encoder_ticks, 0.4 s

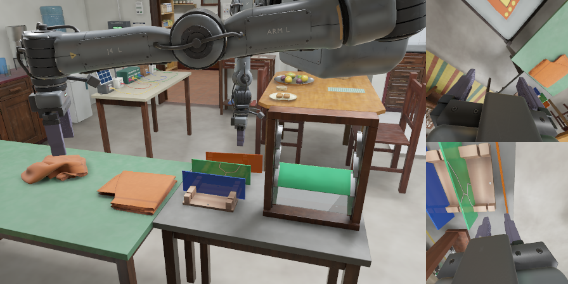R joints -7 93 -81 101 0 -4 113, 65 -544 926, 4 8 -100, -39 -92 -9, 32. L joints 76 -14 -1 15 -56 -93 70, 667 16 1233, 0 0 -100, 0 -100 0, 94. Torso joints 668. Base. Camera 476 779 1527, -19 -90 -40, -98 22 -2
1972,3102,1123,3201,2053,2003,3339,32,2912,1884,2032,2220,1411,995,2849,94,668,0,0,2048

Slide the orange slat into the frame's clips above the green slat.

2005,3028,1165,3094,1952,1985,3327,32,2912,1884,2032,2220,1411,995,2848,94,668,0,0,2048
